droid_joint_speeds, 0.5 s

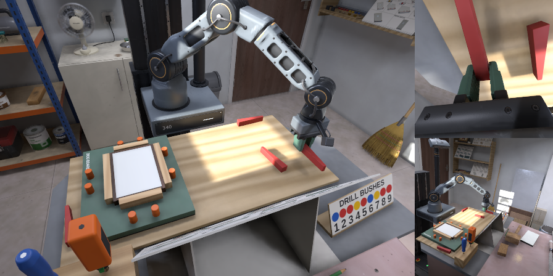R joints -38 44 80 0 55 39, 489 333 918, 0 0 -100, -3 -100 0, 20. Torso joints 505. Base. Camera 932 -168 1420, -72 28 -63, 35 94 1

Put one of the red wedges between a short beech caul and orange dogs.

[0.42, -0.46, 0.50, 0.00, -0.05, -1.09, 0.85, 0.000, 0.000, 0.000, 0.000]
